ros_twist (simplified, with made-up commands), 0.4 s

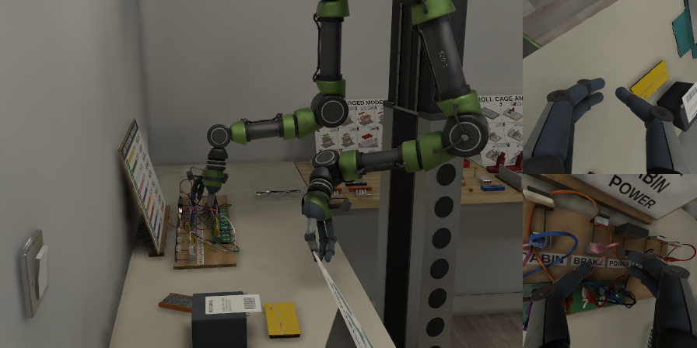R 449 -348 54, 25 -49 -84, 0 -86 50, 52, tips 0 -35 145, 12 34 147, -12 34 147. L 310 240 93, 14 45 -88, 76 52 39, 15, tips 0 17 145, 12 -15 146, -12 -16 147. Base. Camera 927 1528 709, -33 -90 -28, -94 35 -1

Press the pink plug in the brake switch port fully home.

right_twist: {linear: {x: 0.032, y: 0.007, z: 0.105}, angular: {x: 0.00, y: 0.00, z: 0.00}}
right_gripper: {position: 0.053}
right_thumb: {thumb_x: 0.000, thumb_y: 0.000, thumb_z: 0.000}
right_index: {index_x: 0.000, index_y: 0.000, index_z: 0.000}
right_middle: {middle_x: 0.000, middle_y: 0.000, middle_z: 0.000}
left_twist: {linear: {x: 0.000, y: 0.000, z: 0.000}, angular: {x: 0.00, y: 0.00, z: 0.00}}
left_gripper: {position: 0.015}
left_thumb: {thumb_x: 0.000, thumb_y: 0.000, thumb_z: 0.000}
left_index: {index_x: 0.000, index_y: 0.000, index_z: 0.000}
left_middle: {middle_x: 0.000, middle_y: 0.000, middle_z: 0.000}
cmd_vel: {linear: {x: 0.000, y: 0.000}, angular: {z: 0.000}}
